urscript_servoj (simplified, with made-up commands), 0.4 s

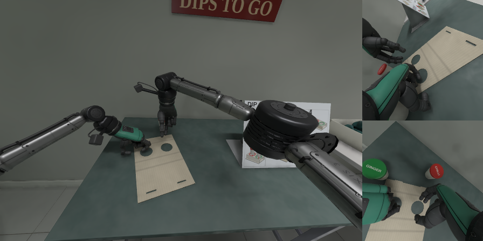R joints 111 12 -88 54 85 -90 53, 648 -41 840, -49 11 -87, 85 -17 -50, 40, tips 15 19 124, 24 75 125, 6 74 125, -10 41 66, -22 39 60. L joints 85 35 -64 80 94 -70 -43, 610 72 773, 1 0 -100, -17 99 -1, 23, tips 17 -20 107, 16 -74 108, 6 -44 74, -10 -40 66, -22 -39 59. Torso joints 119. Base. Camera 229 -19 1169, 82 -20 -53, -19 -98 6
right: servoj([1.9309, 0.2110, -1.5291, 0.9345, 1.4875, -1.5684, 0.9270])
right: rq_move(148)
right: set_thumb([0.015, 0.019, 0.124])
right: set_index([0.024, 0.075, 0.125])
right: set_middle([0.006, 0.074, 0.125])
right: set_ring([-0.010, 0.041, 0.066])
right: set_little([-0.022, 0.039, 0.060])
left: servoj([1.4779, 0.6028, -1.1224, 1.3940, 1.6369, -1.2165, -0.7559])
left: rq_move(193)
left: set_thumb([0.017, -0.020, 0.107])
left: set_index([0.016, -0.074, 0.108])
left: set_middle([0.006, -0.044, 0.074])
left: set_ring([-0.010, -0.040, 0.066])
left: set_little([-0.022, -0.039, 0.059])
set_torso([0.119])
set_base([0.000, 0.000, 0.0000])

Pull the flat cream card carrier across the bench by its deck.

right: rq_move(147)
right: set_index([0.024, 0.074, 0.126])
right: set_middle([0.006, 0.075, 0.125])
right: set_little([-0.021, 0.039, 0.060])
left: servoj([1.4593, 0.6002, -1.1256, 1.3876, 1.6292, -1.2012, -0.7687])
left: set_index([0.016, -0.073, 0.108])
left: set_middle([0.005, -0.044, 0.074])
left: set_ring([-0.010, -0.041, 0.066])
left: set_little([-0.021, -0.039, 0.059])
